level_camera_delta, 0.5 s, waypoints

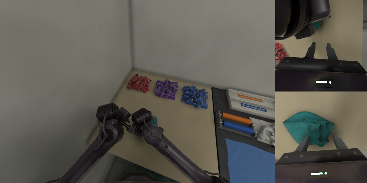R 26 630 258, 5 99 15, -33 15 -93, 72. L -67 570 268, 19 95 23, -63 30 -71, 34. Base. Head 0 49. Camera 1465, 0 75 66, 100 0 0

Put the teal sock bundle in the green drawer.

R500516500500500500500 L500500500 B500500500
